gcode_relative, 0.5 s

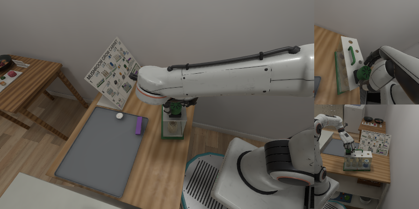R 480 -15 276, -1 -1 -100, -18 -98 1, 66, tips 21 23 176, 33 110 178, 9 110 177, -14 57 94, -30 55 84. Base. Camera 341 312 791, 34 -46 -82, -83 -55 -4

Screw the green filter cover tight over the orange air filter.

G91 G1 X1.5 Y1.5 Z1.6 A0.6 B0.5 C52.5 S66.0
